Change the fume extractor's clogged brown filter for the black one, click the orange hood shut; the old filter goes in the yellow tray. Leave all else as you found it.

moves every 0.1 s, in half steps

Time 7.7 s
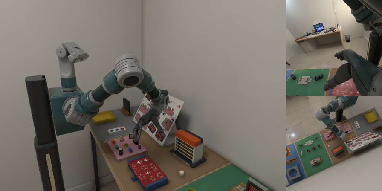C517 R510598419520561424404495471096t515488623i521606624m504606625r487607622l472604602e487524413

R498498502
hold
Ri501500500r500489501l500498501
R496500500i502500500m501500500r500458494l502476507
Rm502500500r502437467l506446496
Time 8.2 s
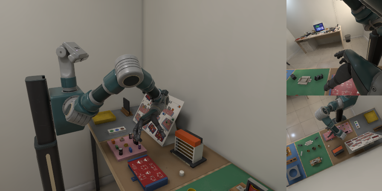C517 R510598419520561424404495471096t515488623i523605624m505606625r487574619l473587608e487524413

Rm502500500r503452448l507440467
Ri501500500l504464455
Rl501491467
Rl500501488
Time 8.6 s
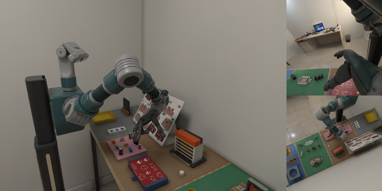C517 R510598419520561424404495471096t515488623i524605624m506606625r490540571l478538564e487524413

Ri500498501r500500495l501501494
R498496504502504498500t500506501i500491501m500494500
R501494510504510498500t500511501i500486501m500488500
R503490518508518497500t500511501i500488500m500488500
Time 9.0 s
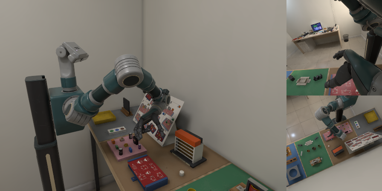C517 R510597421516563424403496476084t515496624i524593626m506597625r490540566l479539560e487524413

R504488524512526495500t500512500i500490500m500488500
R506484527515532493500t500507500i500496500m500490500
R506484527517532493500t500505500i500496500m500495500
R504484526517532493500t500505500i500499500
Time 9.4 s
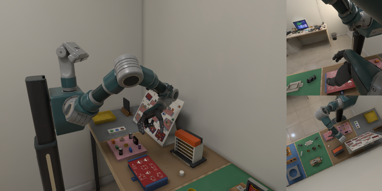C517 R512594427502571430400502499066t515505624i524586626m506587625r490540566l479539559e487524413

R504484526515532493500t500514500i500494500m500495500r500501498l500501498
R506484527515534493500t500502500i500499500m500498500r500501500l500501500
R506486527517534493500i500501500l500500501
R506486527517532493500r500500501
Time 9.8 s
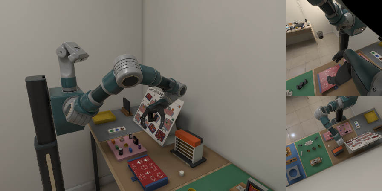C517 R513591433489579439403506525060t515510624i524585626m506584625r490541566l479539559e486524411

R504484526515532493500m500501500
R504484526515532493500
R504484526517532493500
R504486524517532493500
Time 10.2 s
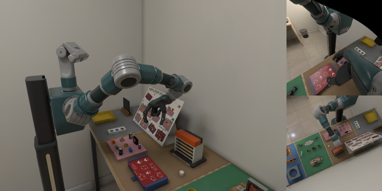C517 R514588439480586453413506548062t515509624i524585626m506585625r490540566l479539560e485524408

R504486524517532493500
R504484526515532493500
R502484526515532493500
R502486524517534493500e488510467
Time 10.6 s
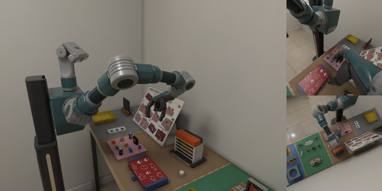C517 R516585445474591469428503569062t515509624i524585626m506585625r490540566l479539560e482524404

R502486524517534493500e487512465
R502486524517532493500
R502486526515532491500
R502486526515532493500
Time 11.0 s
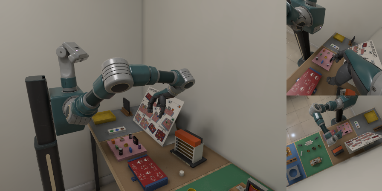C517 R517582451473595486447498585062t515509624i524585626m506585625r490540566l479539560e478525397

R502486526517532493500
R502486526517532493500
R500486524517534493500
R500486524517534493500
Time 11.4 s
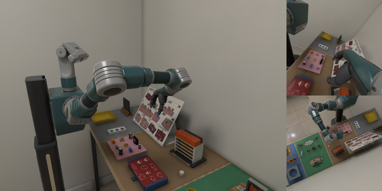C517 R518580457477597504469488594062t515509624i524585626m506585625r490540566l479539560e473526390

R500486526517532493500
R502486526515532493500
R502486526515534493500
R500488524515530493500
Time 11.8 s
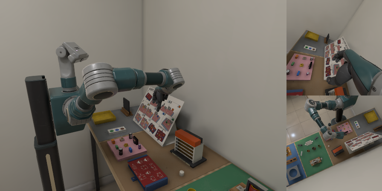C517 R519577464484597520492478597062t515509624i524585626m506585625r490540566l479539560e467527384

R499490520513524493500
R499492514508518495500
R497496508504510498500
R498498504502504498500
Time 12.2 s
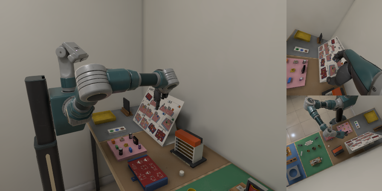C517 R520575466489596527503474596062t515509624i524585626m506585625r490540566l479539560e463528381

R498498504502502498500
hold
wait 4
R494498502
hold
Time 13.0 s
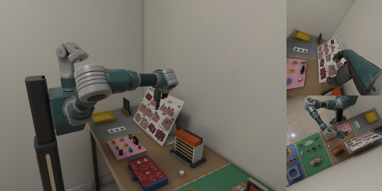C517 R520575467490596528503473596062t515509624i524585626m506585625r490540566l479539560e463528380

hold
hold
R498498500
R500496500504502498500
R506492498508506495500
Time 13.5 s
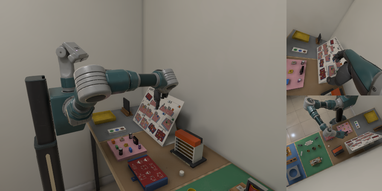C517 R520575467491595530504471595062t515509624i524585626m506585625r490540566l479539560e462528380

R512488497515508491500e491516481
R520482496521512490500e488518479
R527478492525516488500e484524473
R533474486527520484500e482530469
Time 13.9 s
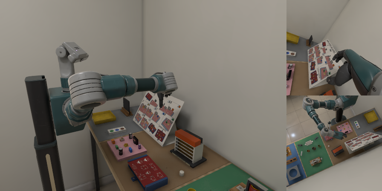C517 R526571465503589545510455589062t515509624i524585626m506585625r490540566l479539560e460532375

R539472483532524480500e480536466
R546472477534528480500e480542466
R550474472534532480500e482548467
R555478466531536482500e484552467
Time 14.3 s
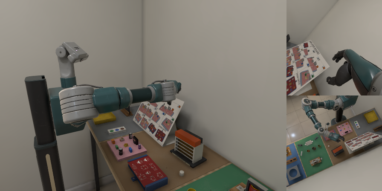C517 R538564460526574562520433572062t515509624i524585626m506585625r490540566l479539560e455540368

R557486462529538484500e488556469
R557496458527540488500e492560471
R557508458523542492500e496562476
R555520462518542497500e503562482
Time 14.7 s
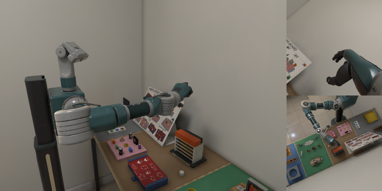C517 R552564451551560562534420549062t515509624i524585626m506585625r490540566l479539560e453553362

R548534470514538503500e509562487
R542546479507534509500
R533556488501530514500
R524562500495526516500e522546502
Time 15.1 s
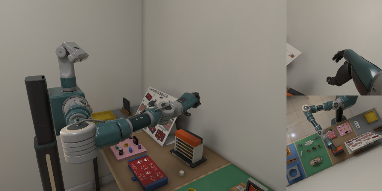C517 R561576446560562551551422536062t515509624i524585626m506585625r490540566l479539560e456565360

R515564509491520519500e524542504
R505566516488514521500e524534506
R496564522484508521500e525530508
R490558525483504519500e525522510
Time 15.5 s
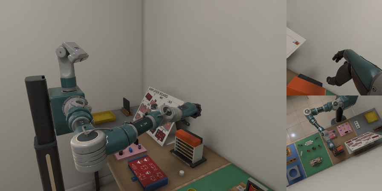C517 R562591450553575539565434538062t515509624i524585626m506585625r490540566l479539560e462573362

R484552527483502519500e521514508
R482546525483500517500e519512507
R482536521485498513500e518510507
R483528517487496511500e512506505
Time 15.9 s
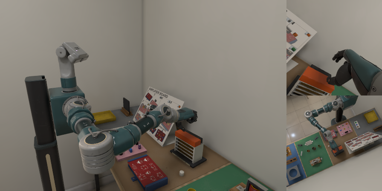C517 R559600454543585530572447546062t515509624i524585626m506585625r490540566l479539560e467576364

R485520515491496509500e510504503
R489512509494498506500e506502500
Re502500498
hold
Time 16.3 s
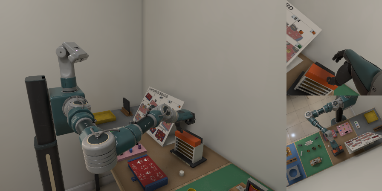C517 R557603455540588527573452549062t515509624i524585626m506585625r490540566l479539560e468577365

R496498502
hold
Rt500501500m500499500
R500518504i500499500
R504546506500498500500
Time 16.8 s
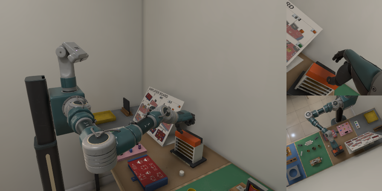C517 R557606456540588527573452549061t515509624i524585626m506584625r490540566l479539560e468577365

R506560506
R504554504
R500544504
R500536504500500498500
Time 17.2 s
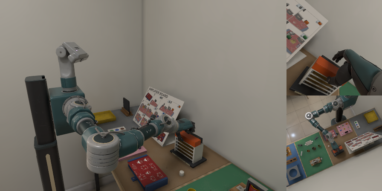C517 R558617457540588527572452550060t515509624i524584626m506584625r490540566l479539560e470578366

R498524502
R498510502
hold
hold
Rt500505500i500496500m500495500
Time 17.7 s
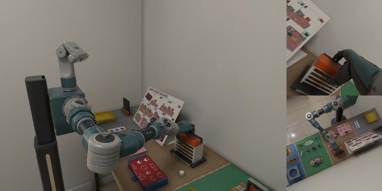C517 R559620457540587527572451550060t515509624i524584626m506584625r490540566l479539560e471578366

hold
Rt500505500i500496500m500495500
Rt500504500i500495500m500495500
Rt500504500i500495500m500495500
Rt500499500i500499500m500499500
Rt501513498i500494499m500493498r500500498l500500499
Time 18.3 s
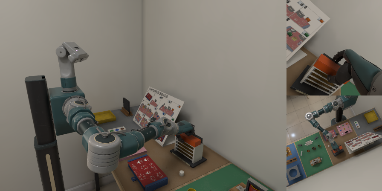C517 R559620457540587527572451550050t515514625i524579626m506579626r490540566l479539560e471578366

Rt502526494i499488497m500487496r500500497l500500497
Rt503534491i498483497m500483495l501500497
Rr500500497
Rt503534491i499481497m499481495r500500497l501501498
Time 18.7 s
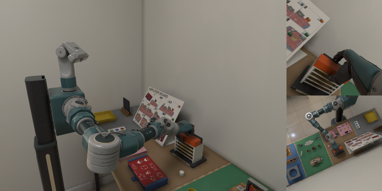C517 R558620457540587527572451550045t515518624i523578625m506578625r490540562l479539557e471578366

Rt503533490i499481496l500500498
Rr500500497l500500498
Rt503534490l500500498
Rr500500497l500501498
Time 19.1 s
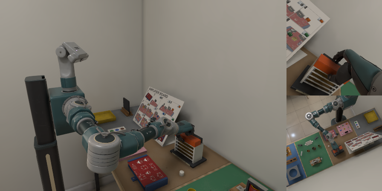C517 R558619457540587527572451550045t515518624i524577625m506577625r491540559l479540554e471578366

R498498500
R498494500r499501498l500501498
R498492500
R498488500
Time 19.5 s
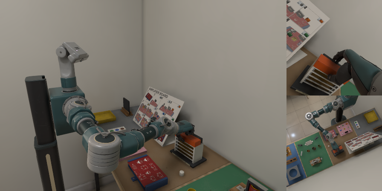C517 R559619457540588527572452550044t515517624i524576625m506576625r490541557l478541552e471578366

R496486500m500483495r500502499l500501499
R496484500
R496484502t502532491i498485497m500486496
R498492502
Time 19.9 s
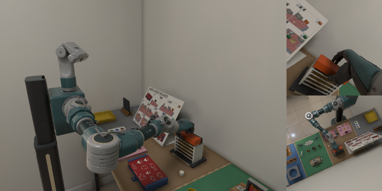C517 R558616457540587527572451550044t515517625i523576625m506576625r490543556l478542551e470578366

R498494502
R498494502
R496492502
R496492502
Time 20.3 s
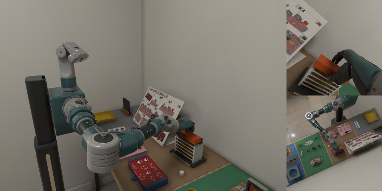C517 R559615457540587527572451550044t515517625i523576625m506576625r490543556l478542551e470577366

R496494500
R498494500
hold
R498496502
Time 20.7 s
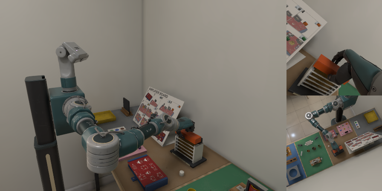C517 R559614457540587527572451550044t515517625i523576625m506576625r490543556l478542551e470577366

hold
hold
R496494502
R494472500t502531491
R490454499t502528492i499487497m500487496
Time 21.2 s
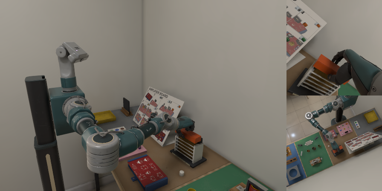C517 R558612457540587527572451550044t515517625i523576625m506576625r490543556l478542551e470577366

R476460496t502526494i499488498m500488497
R459480491t501525494i499489498m500489497
R433502483t501524495
R417522480500498498500t501523495m500490497
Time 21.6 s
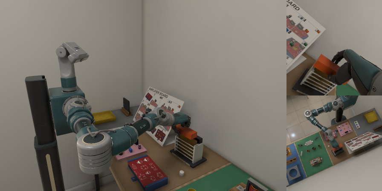C517 R550607454540587527572451550044t515517624i523576625m506576625r490543556l478542551e463575362

R419546480i499490498e434504471
R433568485e447514480
R451586490t501522495e467518487
R460598493500500502500
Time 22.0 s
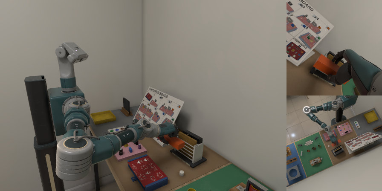C517 R536621450541587528571450550045t515517624i524576625m506576625r490543556l478542551e451577358

R468594496i499490499
R472588496
R482574499
R492558499
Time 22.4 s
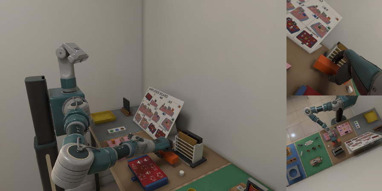C517 R530640449541587528571450550045t515517624i524576626m506576625r490543556l478542551e450583357

R498540502
R498524502e510498503
R498514500498500502500t502519496i499491498m499490497
Rt502511499i499492499m499492498l500500501
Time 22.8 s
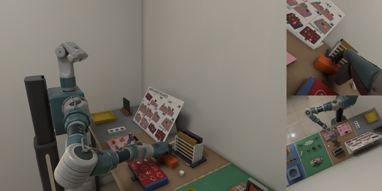C517 R530645449541587527571451550044t514519624i524578626m506579626r490543556l478542551e453583358

Rt502504500i500494499m500493499r500500502l501499502
Rr500499503l501499503
Rt501503500i500495499m500494499r500499502l500499501
R502508500t500501500i499498500m499498499r500500499l500500499
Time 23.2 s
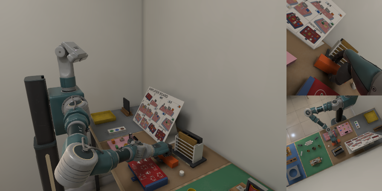C517 R530645449540587527571451550045t515520623i524580626m506580626r490542559l478541553e453583358

Rt500499500i499500500m499500499
R502506500t500498500i499500500m500500499l500501499e502498500
R502502500t500497501i500501500m500501500r500501499e500498500
R500486500t500495501i500501500m500501500e492496497
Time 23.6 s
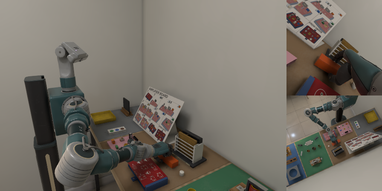C517 R530645449540587527571452551048t515520623i523583626m506583626r490542557l478542552e453582358

R500466500t499495501e486490495
R502438502t500495500i500499500m500499500r500499502l500500501e484478493
R508416501502500502500t500502501i500498500m501497500r500497509l501497508
R520408503502500506500t500509501i500492500m501491500r500498509
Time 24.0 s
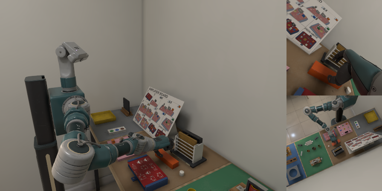C517 R531633449539588528572452550052t515515624i523582626m506582626r490541560l478540554e451578357

R533406509501500508500t500511501i500488500m500487500
R541406513503500510500t500511500i500488500m500487500
R545406513503502512500t500505500i500492500m500494500e527484510
R555420516503500514500t500504499i500494499m500494499
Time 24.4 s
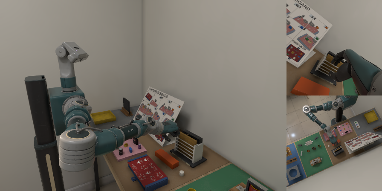C517 R540614451532590529576457549026t515527625i523568626m506568626r490540566l479539560e455571359

R569440521505498514500t500504499i500497499m500497499
R574466524505498514500t500500499i500499500m500499500
R571486521505500514500t500502500i500499500m500499500
R549506514503500510500t501508498i500496499m500495498r500500498l500501498
